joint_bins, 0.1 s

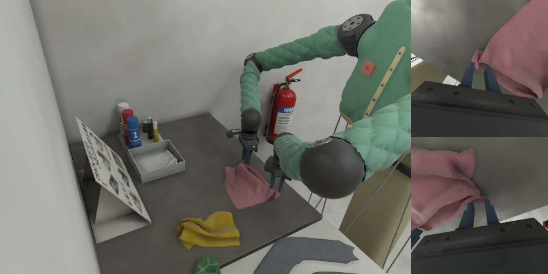R joints 47 52 -82 126 53 -85 -111, 515 -179 39, 0 0 -100, 8 -100 0, 24. L joints 84 24 -127 127 -121 64 -22, 446 15 39, 0 0 -100, 71 -70 0, 24. Torso joints 856. Base. Camera 915 818 838, -17 -82 -55, -98 18 3

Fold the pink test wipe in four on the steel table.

130 129 131 130 132 125 136 62 131 131 131 129 133 130 131 62 128 128 128 128
